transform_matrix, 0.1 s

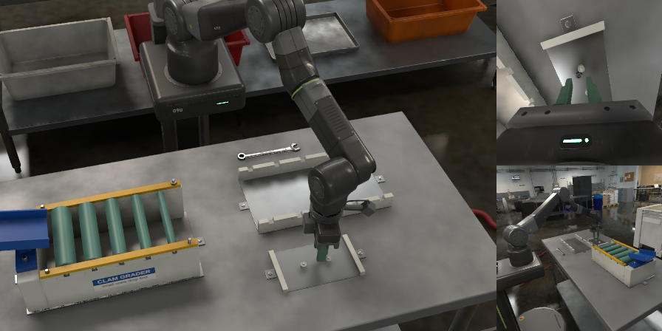R 740 138 38, 0 0 -100, 98 -20 0, 26. Base. Camera 1532 -278 1167, -68 21 -70, 28 96 2
matrix: 0.203 0.979 -0.003 0.740 0.979 -0.203 0.001 0.138 0.001 -0.003 -1.000 0.038; gripper: 0.026
base: 0.000 0.000 0.000

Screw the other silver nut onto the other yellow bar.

matrix: 0.202 0.979 0.002 0.741 0.979 -0.202 0.000 0.138 0.001 0.002 -1.000 0.024
